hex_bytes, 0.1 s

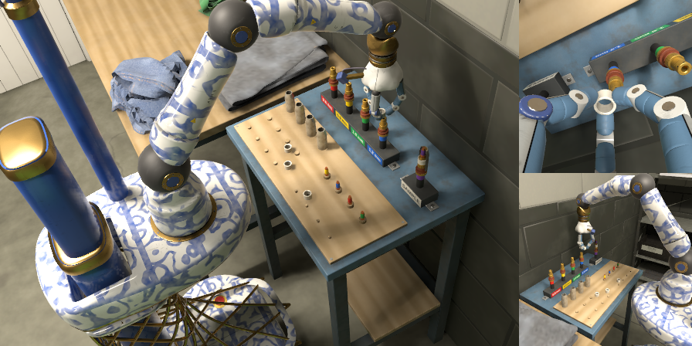R 157 940 1010, 0 100 0, 47 1 89, 16, tips 0 -17 146, 14 8 146, -14 8 146. Base. Camera 1101, -11 74 67, 99 14 0

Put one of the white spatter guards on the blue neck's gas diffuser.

7FC8258488018007DDFD8800800800800800800800800800800800800
